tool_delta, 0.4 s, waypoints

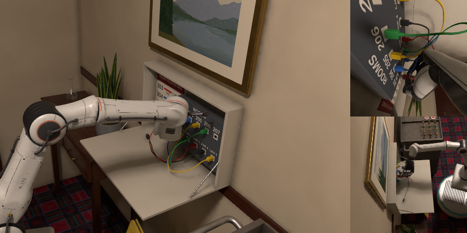R 42 637 1287, -2 4 100, -8 100 -4, 1, tips 24 49 155, 26 78 157, 9 64 89, -14 61 80, -31 59 72. Base. Camera 821, 3 44 90, 100 -7 0

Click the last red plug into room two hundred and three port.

R504497505503500498499t504520491i504480488m500499501r500500500l501499501 B500500500
